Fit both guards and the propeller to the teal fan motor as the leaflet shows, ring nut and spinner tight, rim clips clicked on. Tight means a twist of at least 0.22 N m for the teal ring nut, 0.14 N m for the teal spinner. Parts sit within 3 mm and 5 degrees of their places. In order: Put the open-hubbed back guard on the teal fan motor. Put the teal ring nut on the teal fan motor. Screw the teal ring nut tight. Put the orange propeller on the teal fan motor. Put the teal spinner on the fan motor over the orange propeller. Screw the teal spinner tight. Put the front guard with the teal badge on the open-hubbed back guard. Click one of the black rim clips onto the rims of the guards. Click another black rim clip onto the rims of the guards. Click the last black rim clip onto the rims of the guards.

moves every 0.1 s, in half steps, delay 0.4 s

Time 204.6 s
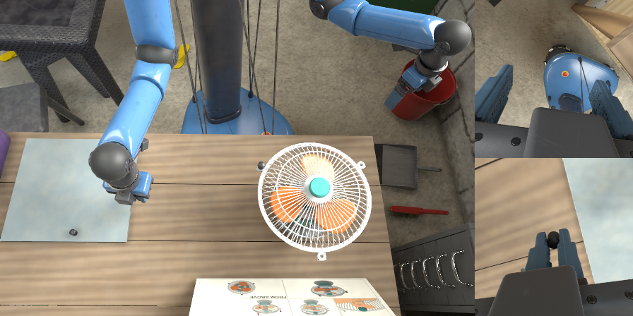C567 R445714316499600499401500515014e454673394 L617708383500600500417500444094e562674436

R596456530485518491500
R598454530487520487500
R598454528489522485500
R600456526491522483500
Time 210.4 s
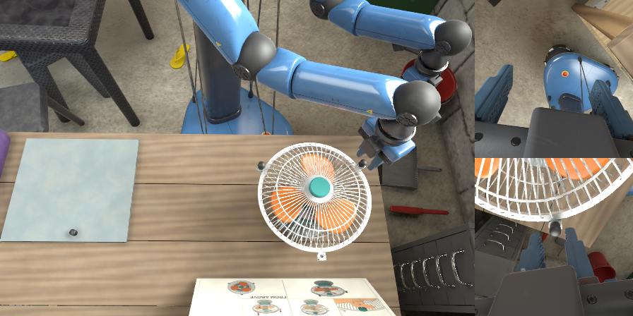C567 R572681325507600495448508585028e504652370 L617708383500600500417500444094e562674436

R400494472484494497500
R398502472486492501500
R396512475490492507500
R396518475493492510500
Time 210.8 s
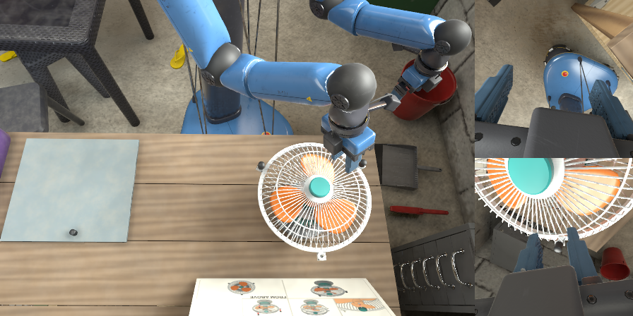C567 R556675320523595481448529580032e491662374 L617708383500600500417500444094e562674436

R396522475493492512500
R396528479495492514500
R399532480499492514500
R401534480501492516500
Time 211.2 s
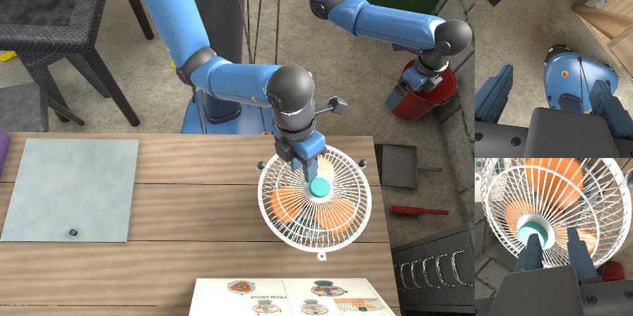C567 R533675314525593473444537574032e477668379 L617708383500600500417500444094e562674436

R401536480503492516500
R401538482505492516500
R401540484507490516500
R401540484509490515500
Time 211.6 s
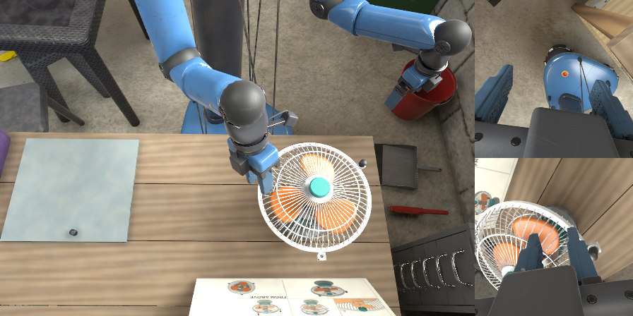C567 R510681309518594471435533569032e467671383 L617708383500600500417500444094e562674436

R401538486511490513500
R401538486511490511500
R401536486513490511500
R401536488515492509500
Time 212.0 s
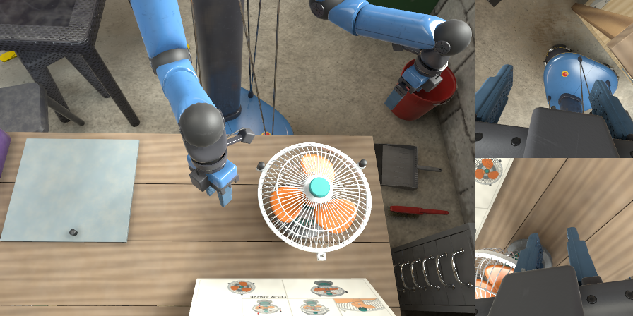C567 R488689305509597476427523565032e461672386 L617708383500600500417500444094e562674436

R403536488514492507500
R403534488514490505500
R401532488514490503500
R401532488512492501500
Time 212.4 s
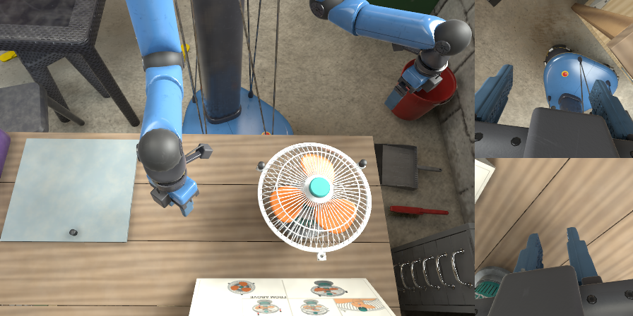C567 R466698303502599485421511560032e457672384 L617708383500600500417500444094e562674436

R401530486508492499500
R401528486502494500500
R401528486500494502500
R399528486500494502500
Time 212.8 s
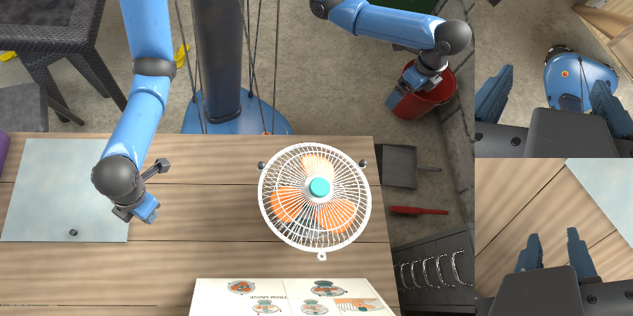C567 R444706300500600497416502555032e452670378 L617708383500600500417500444094e562674436

R401526486
R405526488
R421522489
R443514492
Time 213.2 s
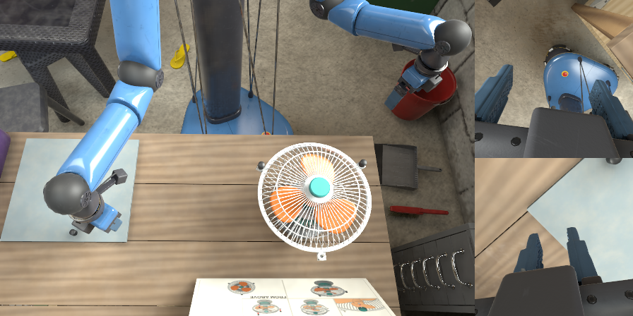C567 R422713297501600500413500550032e445668372 L617708383500600500417500444094e562674436

R470506496
R490502499
hold
hold
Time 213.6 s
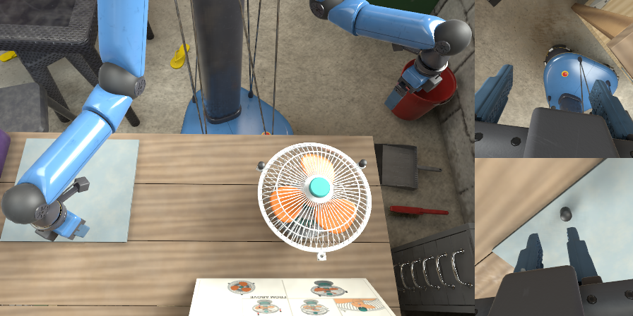C567 R400719295501600501413500549032e435663365 L617708383500600500417500444094e562674436

R502516500
R502532500
R500534500
R500526500
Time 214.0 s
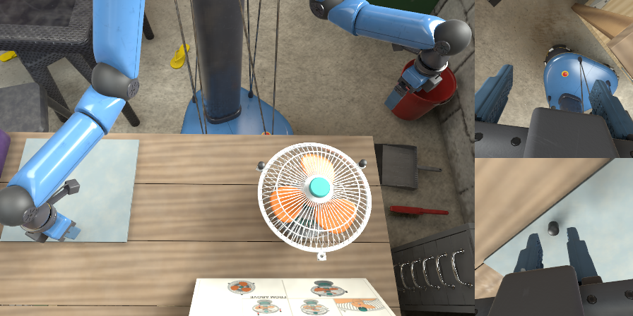C567 R397720295500600500413500549032e435663365 L617708383500600500417500444094e562674436

R500514500
hold
hold
R500500500498500500468
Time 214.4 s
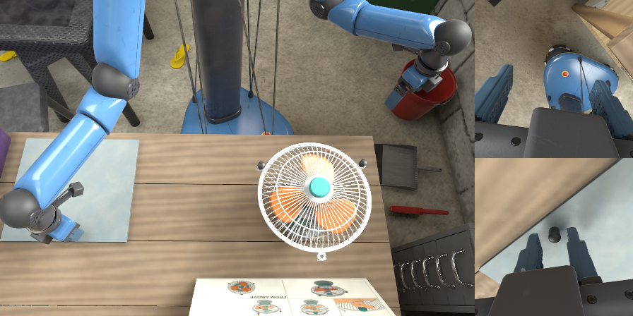C567 R397725295500600500413500549032e435663365 L617708383500600500417500444094e562674436

hold
hold
hold
hold
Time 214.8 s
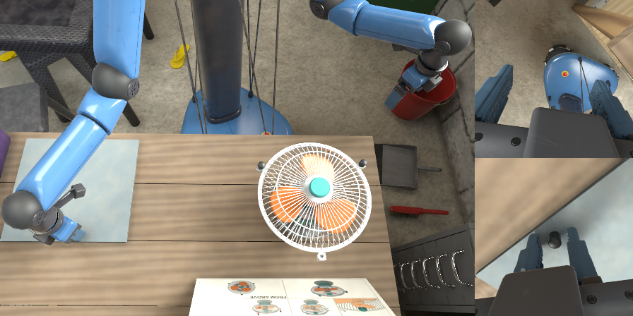C567 R397727294500600500413500549032e435663365 L617708383500600500417500444094e562674436

hold
R500496500
R500482500
R500470500
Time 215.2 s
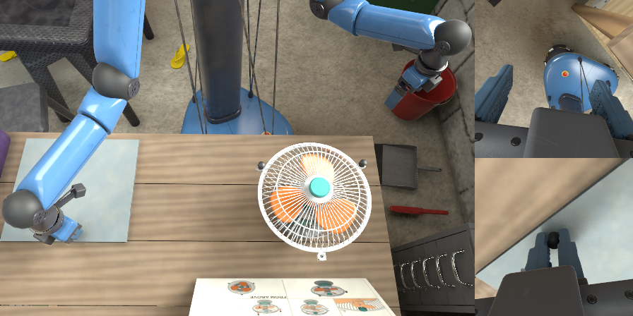C567 R397727295500600499413500549014e435663365 L617708383500600500417500444094e562674436

R500466502
R500470502
R500482500
hold
hold
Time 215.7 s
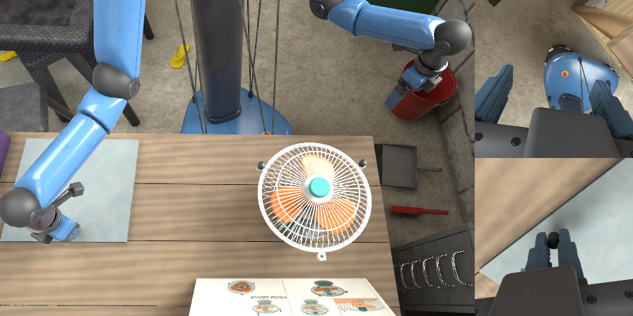C567 R397724294500600499413500549014e435663365 L617708383500600500417500444094e562674436

hold
hold
hold
hold
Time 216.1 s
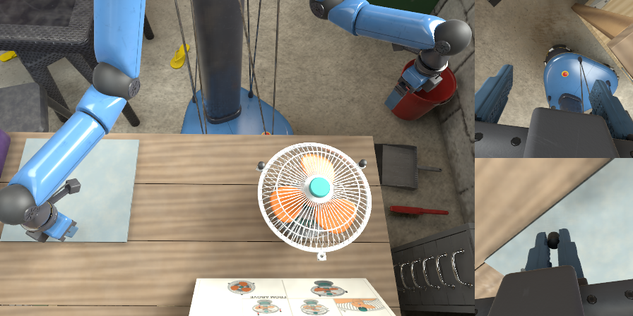C567 R397720295500600499413500549014e435663365 L617708383500600500417500444094e562674436

R498500502
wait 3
R526494494500490500500
R553488489500478500500
R577486487500464502500
R595484484500452500500
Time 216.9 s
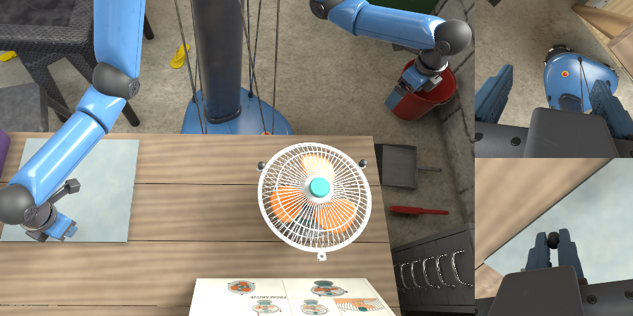C567 R397720295500600499413500549014e435663366 L617708383500600500417500444094e562674436

R603482481502444500500
R603480481502438500500
R601480482500432498500
R601478482500426498500
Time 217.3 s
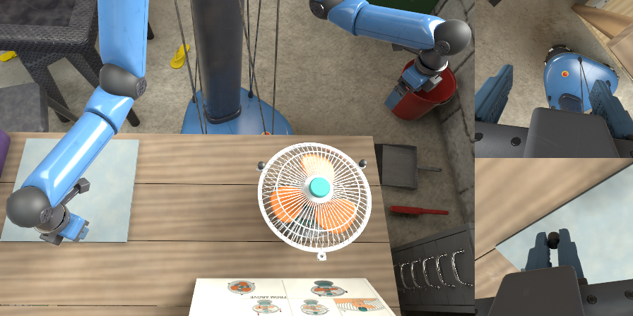C567 R407718293499600499406500534014e439664366 L617708383500600500417500444094e562674436

R601476484500422500500
R603476481500418500500
R603474481500416498500
R601470484500414498500
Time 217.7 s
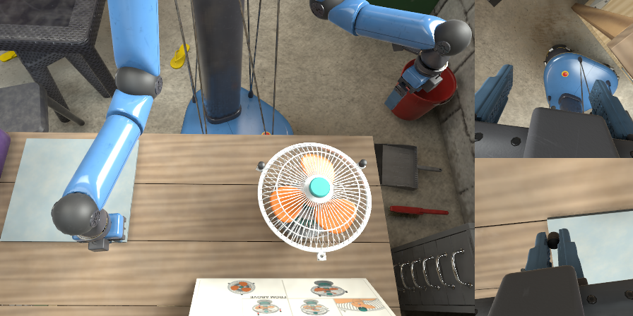C567 R430713288499600500401499487014e447665366 L617708383500600500417500444094e562674436

R599468484500412500500
R599468484500410500500
R599466484502410500500
R597466486502410500500
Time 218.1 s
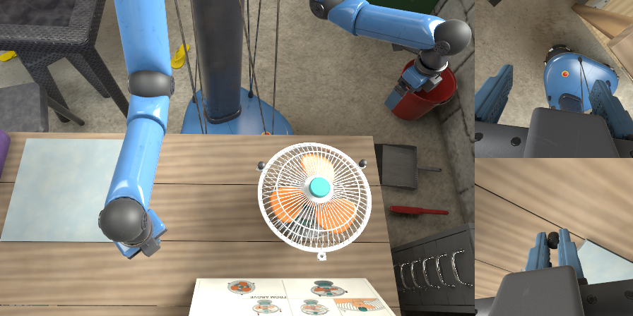C567 R453708284500600499428499431014e455664363 L617708383500600500417500444094e562674436

R599464486500410498500
R599464488500412498500
R599464488500416498500
R599466488500418498500
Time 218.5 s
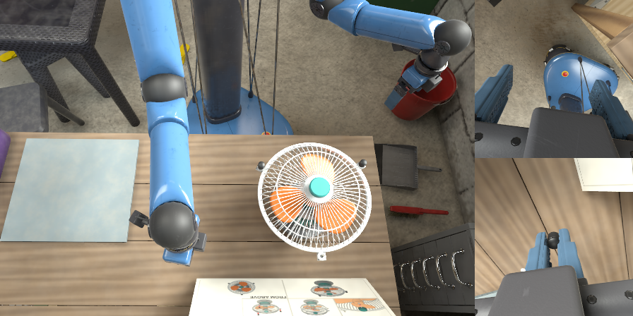C567 R479700280499600500498500400014e465659355 L617708383500600500417500444094e562674436

R601468488500420500500
R602472490498426500500
R604476491498430498500
R604480493500436498500
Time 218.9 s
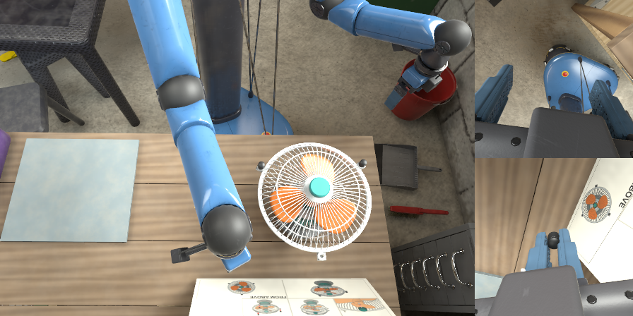C567 R498693277500600500554500416014e473654350 L617708383500600500417500444094e562674436

R602486496500442498500
R598492496500450498500
R580498497500464500500
R556502496498478500500
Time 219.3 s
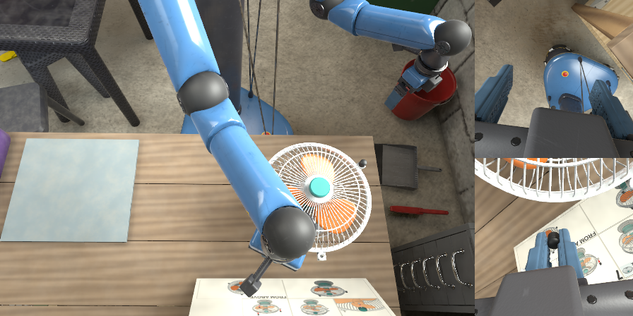C567 R521687274500600500592500460014e486645344 L617708383500600500417500444094e562674436

R528502498498490498500
hold
hold
hold
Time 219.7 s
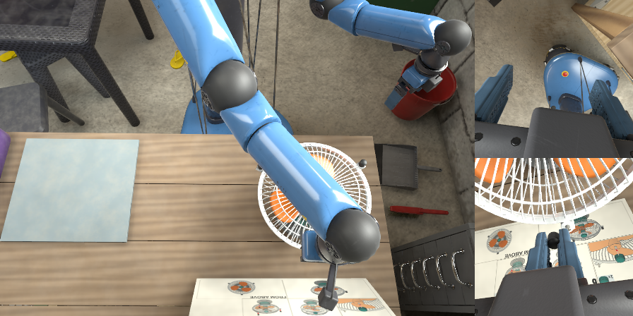C567 R544685273500600501600500499014e500629339 L617708383500600500417500444094e562674436

hold
R498508500
R498516500
R498516500
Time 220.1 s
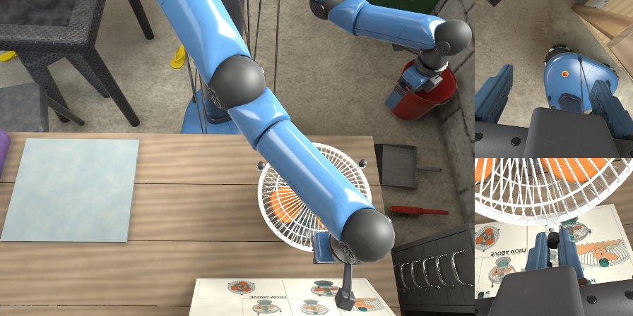C567 R546686273501600500600499502014e500629339 L617708383500600500417500444094e562674436

R498510500
R498510500
R500510500
R500510500
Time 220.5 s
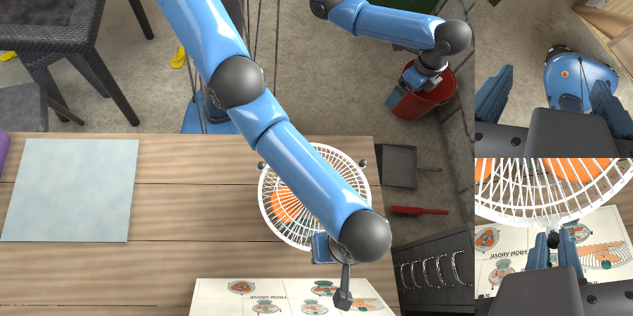C567 R545688273500600500600500502014e500629339 L617708383500600500417500444094e562674436

R500510500
hold
hold
hold
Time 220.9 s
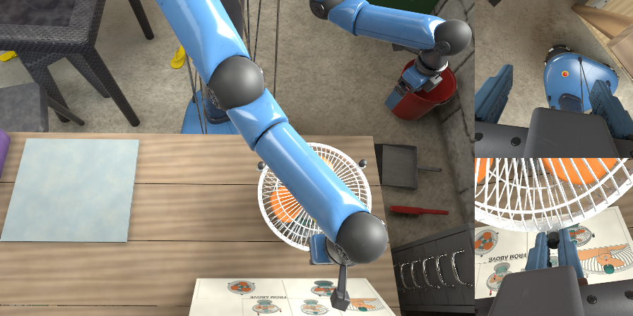C567 R545690273501600500600499502014e500629339 L617708383500600500417500444094e562674436

R500506500
R500502500
R500500500
R500496500
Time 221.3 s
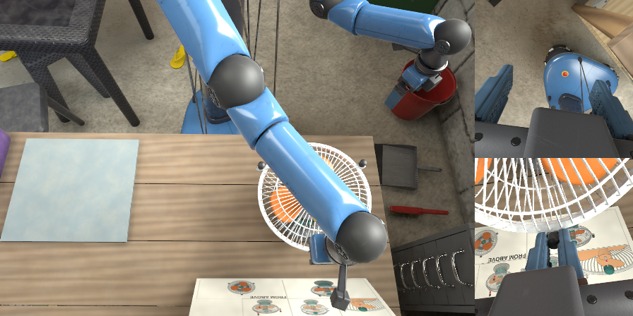C567 R545690273501600500600499502014e500629339 L617708383500600500417500444094e562673436

R500496500500500500500
hold
hold
R500496500500500500515
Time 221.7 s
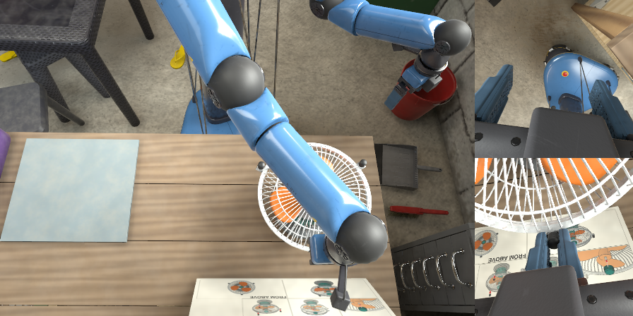C567 R545690273500600500600500502014e500629339 L617708383500600500417500444094e562674436

R500496500500500500514
hold
hold
hold
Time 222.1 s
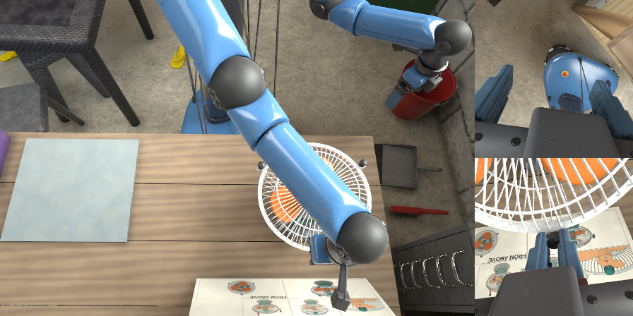C567 R545690273500600500600500502014e500629339 L617708383500600500417500444094e562674436

hold
R498490498
R498472494
R482462495498500498500
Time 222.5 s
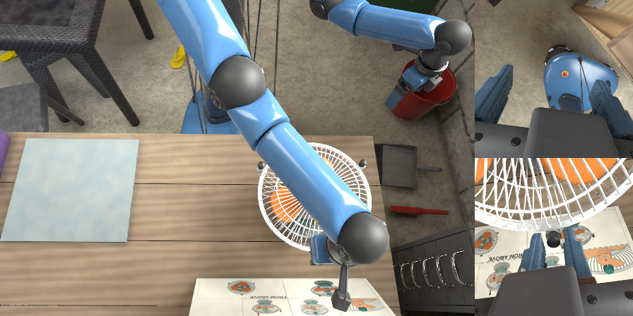C567 R545690273500600500600500502029e500629339 L617708383500600500417500444094e562674436

R454466503494500498500
R431474510490500497532
R415478513486500495500
R405480512482500493500
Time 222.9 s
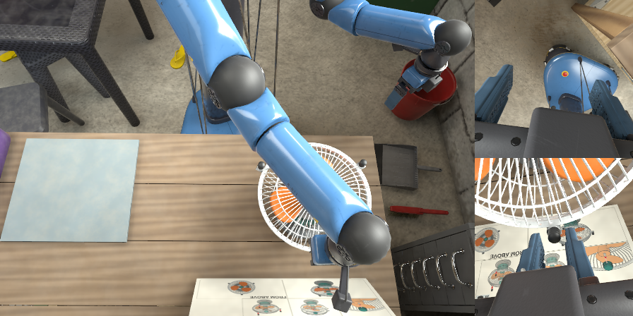C567 R545686272500600500600500502028e499630339 L617708383500600500417500444094e562674436

R404482510482500493500
R406484510482500493500
R410486510484500495500
R418490509488500497500
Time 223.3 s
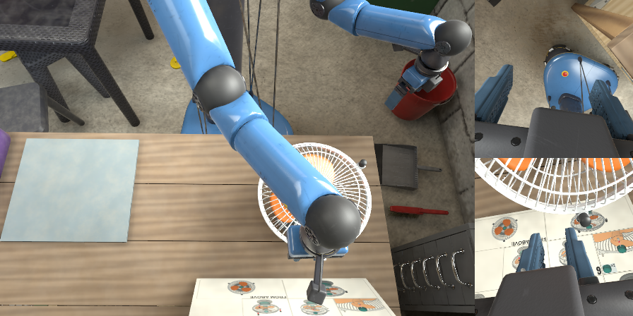C567 R532680274503600492600497502028e490643345 L617708383500600500417500444094e562674436

R438492508492500499500
R460496507
hold
R498500500
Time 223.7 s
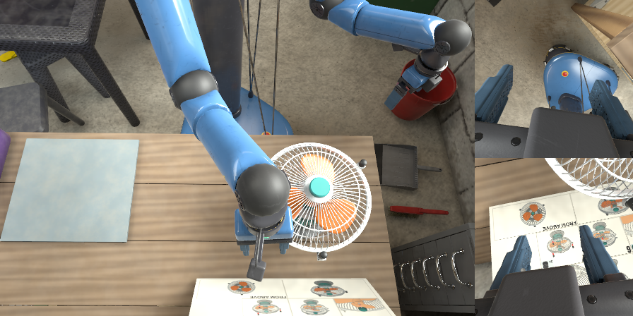C567 R511676276509597478600492503060e477656354 L617708383500600500417500444094e562674436

R500500500
hold
hold
hold
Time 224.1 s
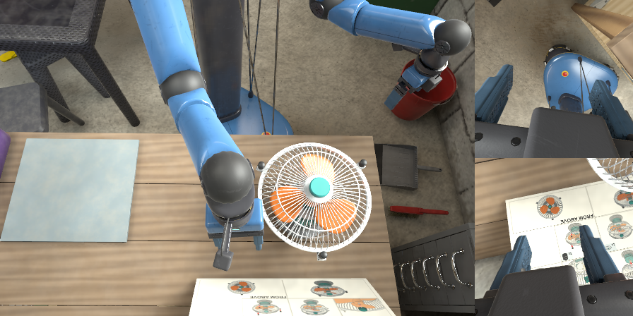C567 R502675278510596474600491503060e472659357 L617708383500600500417500444094e562674436

hold
hold
R500500500
hold
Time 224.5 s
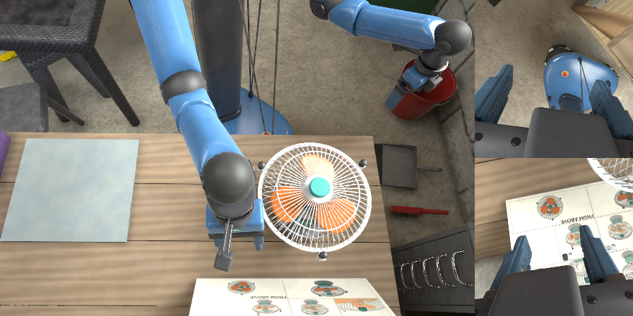C567 R502675278509596474600491503060e472659357 L617708383500600500417500444094e562674436

hold
hold
hold
hold
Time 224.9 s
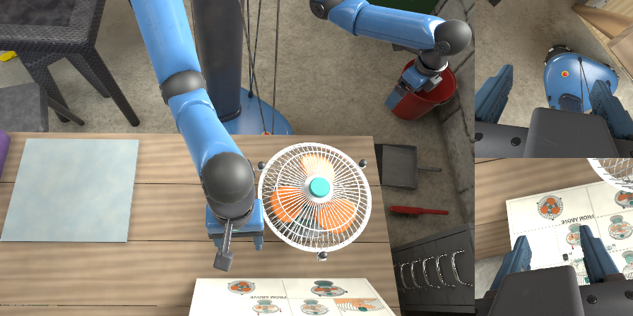C567 R501675278509596474600491503060e472659357 L617708383500600500417500444094e562674436

hold
hold
hold
hold
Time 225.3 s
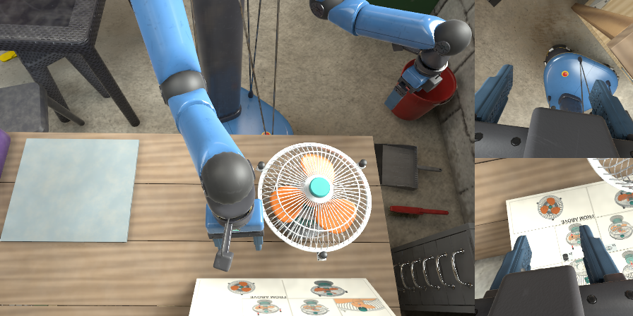C567 R501675278509596474600491503060e472659357 L617708383500600500417500444094e562674436

done
